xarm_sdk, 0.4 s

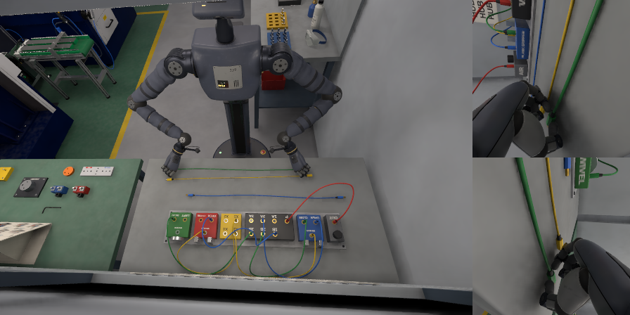R 382 -381 2, 4 -73 -68, 100 6 0, 9, tips 17 29 106, 18 64 108, 7 43 74, -10 40 66, -21 39 60. L 383 387 2, 0 68 -73, -100 0 0, 9, tips 18 -30 106, 18 -64 108, 6 -44 74, -10 -40 66, -21 -39 59. Base. Camera 891 113 1053, -49 -8 -87, -4 100 -8
right.set_servo_cartesian([381.9, -380.8, 2.2, -179.7, 46.8, 93.6])
right.set_gripper_position(82)
right.move_thumb(17.4, 29.4, 106.3)
right.move_index(17.7, 64.2, 107.6)
right.move_middle(6.6, 43.2, 74.2)
right.move_ring(-9.7, 40.4, 66.1)
right.move_little(-21.0, 39.4, 59.9)
left.set_servo_cartesian([383.1, 387.0, 2.0, -180.0, 42.9, -89.8])
left.set_gripper_position(80)
left.move_thumb(17.6, -29.8, 106.5)
left.move_index(17.7, -64.0, 107.9)
left.move_middle(6.4, -43.7, 74.2)
left.move_ring(-9.9, -40.3, 65.9)
left.move_little(-21.0, -39.4, 59.1)
base.move(0.0, 0.0, 0.0)

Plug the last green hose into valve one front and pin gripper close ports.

right.set_servo_cartesian([382.1, -381.0, 2.0, -179.7, 46.8, 93.5])
right.set_gripper_position(7)
right.move_thumb(17.7, 34.0, 106.3)
right.move_index(18.4, 55.7, 107.6)
right.move_middle(6.6, 43.3, 74.4)
right.move_little(-20.8, 39.5, 60.1)
left.set_servo_cartesian([383.3, 386.8, 1.9, -180.0, 42.8, -89.9])
left.set_gripper_position(7)
left.move_thumb(17.8, -34.4, 106.4)
left.move_index(18.3, -55.8, 108.1)
left.move_middle(6.5, -43.8, 74.0)
left.move_ring(-9.9, -40.3, 66.1)
left.move_little(-20.8, -39.4, 59.1)
